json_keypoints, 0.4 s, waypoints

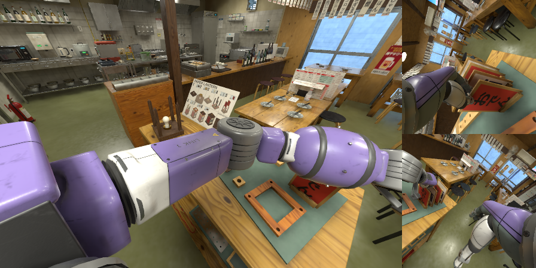R 421 -361 354, 0 0 -100, 100 0 0, 96, tips 15 -12 123, 21 106 124, 4 106 125, -13 107 122. L 620 -79 184, 23 45 -86, -93 36 -6, 0, tips 15 -43 124, 24 -54 125, 6 -55 124, -10 -40 62. Base. Head 40 37. Camera 133 56 555, 61 51 -60, 65 -76 0
{"right": {"points": [420.5, -360.7, 473.6, 362.7, -360.7, 353.5, 478.7, -360.6, 353.8], "thumb": [15.0, -12.0, 123.1], "index": [21.1, 105.7, 124.2], "middle": [4.0, 106.3, 125.3], "ring": [-12.5, 106.7, 121.6]}, "left": {"points": [592.8, -133.2, 287.4, 611.2, -75.7, 183.1, 629.8, -82.8, 184.4], "thumb": [15.1, -42.7, 123.7], "index": [24.1, -54.4, 125.2], "middle": [5.7, -54.9, 124.4], "ring": [-10.2, -40.4, 61.6]}, "base": [0.0, 0.0, 0.000], "head": [0.702, 0.648]}

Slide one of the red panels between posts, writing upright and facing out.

{"right": {"thumb": [14.9, -12.0, 123.1]}, "left": {"points": [593.0, -133.2, 292.4, 611.2, -75.7, 188.2, 629.9, -82.9, 189.4], "thumb": [23.7, -89.0, 89.5], "index": [17.3, -28.9, 110.9], "middle": [4.6, -31.9, 109.8], "ring": [-10.2, -41.7, 57.1]}, "base": [0.0, -0.1, 0.000], "head": [0.703, 0.647]}
